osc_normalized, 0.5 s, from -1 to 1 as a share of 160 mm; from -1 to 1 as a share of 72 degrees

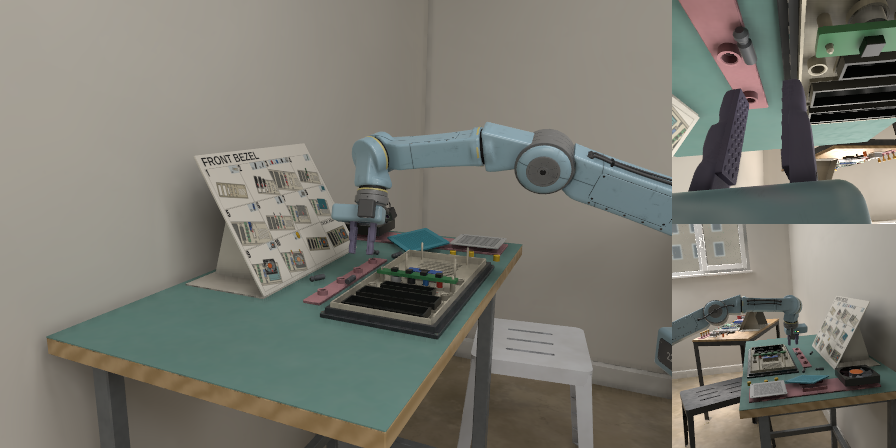R 744 -177 75, 10 31 -95, -95 31 0, 25. Base. Camera 806 896 352, 0 -98 -21, -100 0 0

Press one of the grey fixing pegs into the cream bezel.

[0.120, 0.001, -0.127, 0.115, -0.047, -0.136, 0.31, 0.000, 0.000, 0.000]
